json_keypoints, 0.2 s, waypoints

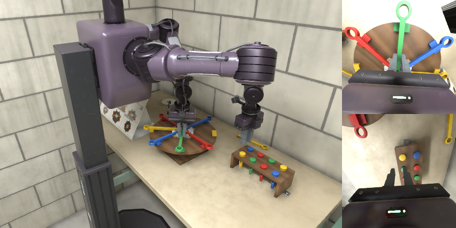R 422 -341 170, 0 0 -100, 100 0 0, 22. L 267 -116 138, 0 0 -100, -75 66 0, 11. Base. Camera -287 -877 743, 48 74 -47, 83 -55 -1
{"right": {"points": [421.9, -340.5, 290.4, 400.9, -340.7, 170.4, 442.7, -340.6, 170.3]}, "left": {"points": [266.8, -116.2, 258.0, 255.0, -105.7, 138.1, 278.2, -125.9, 138.0]}, "base": [0.0, 0.0, 0.000]}

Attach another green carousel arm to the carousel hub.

{"right": {"points": [421.4, -341.6, 290.3, 400.4, -341.7, 170.4, 442.2, -341.6, 170.3]}, "left": {"points": [266.4, -116.9, 256.6, 258.7, -109.8, 136.6, 273.8, -122.9, 136.6]}}
